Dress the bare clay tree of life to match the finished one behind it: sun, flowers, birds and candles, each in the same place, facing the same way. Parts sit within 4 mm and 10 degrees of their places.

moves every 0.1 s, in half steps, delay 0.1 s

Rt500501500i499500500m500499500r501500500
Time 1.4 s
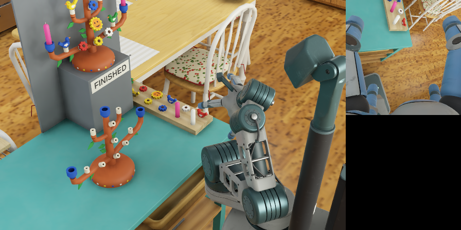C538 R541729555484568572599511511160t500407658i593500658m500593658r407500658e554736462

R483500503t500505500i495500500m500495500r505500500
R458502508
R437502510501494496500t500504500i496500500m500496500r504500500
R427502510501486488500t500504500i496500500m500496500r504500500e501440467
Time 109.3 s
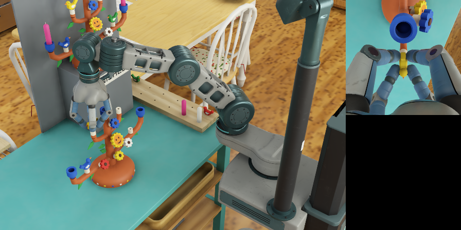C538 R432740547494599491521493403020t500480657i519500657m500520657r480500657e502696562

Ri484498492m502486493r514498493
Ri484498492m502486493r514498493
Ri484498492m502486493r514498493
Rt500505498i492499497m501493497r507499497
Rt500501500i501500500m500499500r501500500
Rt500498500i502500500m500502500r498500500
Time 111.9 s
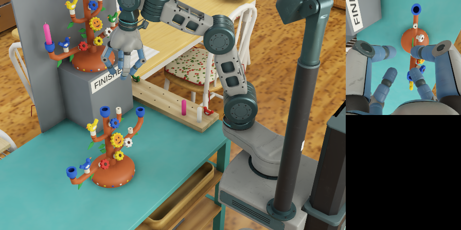C538 R457715593480598501519505402041t500470657i530500657m500530657r470500657e535680584

R540494601510502517500
R536500603509502516500
R534504606510502514500
R529510605511502512500
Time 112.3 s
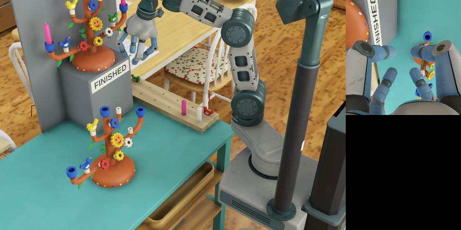C538 R464715616469595509517514402041t500470657i530500657m500530657r470500657e549679592

R522516602509502511500e539506539
R516524603508502510500e528510541
R515532605509502508500e517510536
R505540598508502506500e506510531
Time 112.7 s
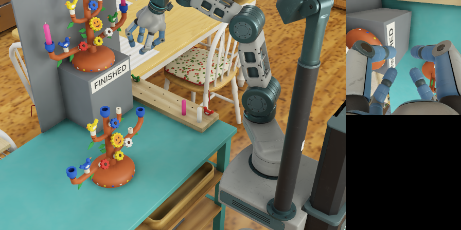C538 R468720638463592515515522403041t500470657i530500657m500530657r470500657e555681599

R497548595507502505500
R493556595506502502500
R485562589506502502500
R479568580507504500500
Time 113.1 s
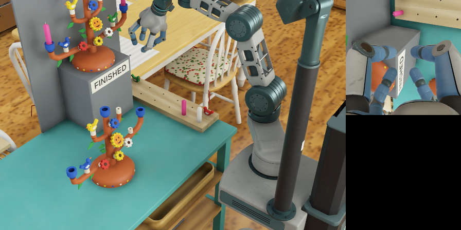C538 R467731658462590519514526404041t500470657i530500657m500530657r470500657e551684607

R473574574
R466580567506502499500
R461584560507502500500
R456586550506502502500
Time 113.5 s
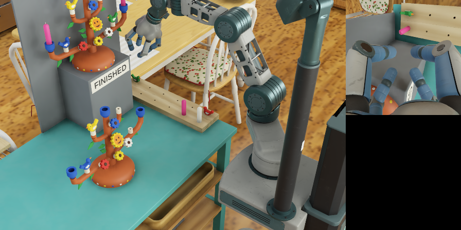C538 R460748672463590523512529405041t500470657i530500657m500530657r470500657e542690615

R455588544506502502500
R452590538506502502500
R451592529506502502500
R458580519
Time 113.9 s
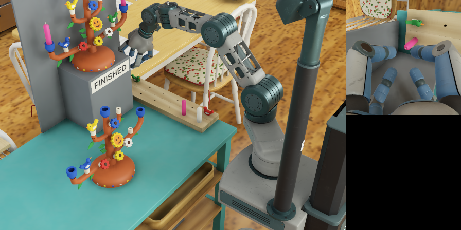C538 R451767681462589526511532406041t500470657i530500657m500530657r470500657e532699621

R470562511
R482536505
R493516500
Re504508501
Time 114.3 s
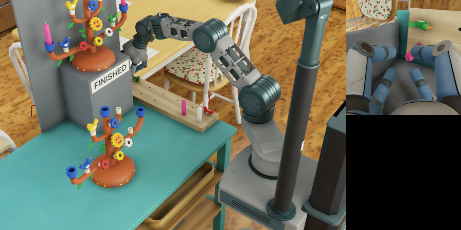C538 R447776683462589527511533406041t500470657i530500657m500530657r470500657e528704622

hold
hold
hold
hold
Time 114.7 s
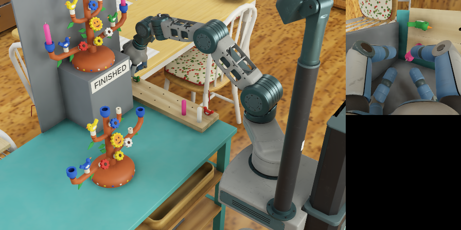C538 R447776682462589527511533406041t500470657i530500657m500530657r470500657e528705623

R500518500
R500540500
R500552500
R500550500
